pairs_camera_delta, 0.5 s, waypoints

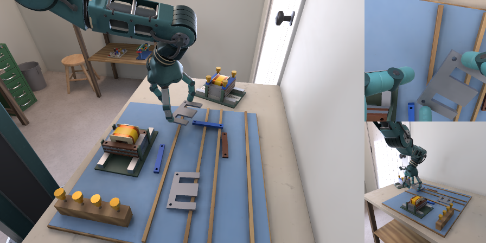R -29 -50 632, 14 72 68, 83 30 -48, 74, tips 0 -24 147, 50 29 152, -48 28 153. Base. Camera 455, -3 -77 -64

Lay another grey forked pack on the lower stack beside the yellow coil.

position x=-48 y=-7 z=+14 rotation rx=+2.7 ry=+27.9 rz=+31.4 grip=-15 thumb thumb_x=+0 thumb_y=+1 thumb_z=+0 index index_x=-34 index_y=-20 index_z=-8 middle middle_x=+34 middle_y=-19 middle_z=-8
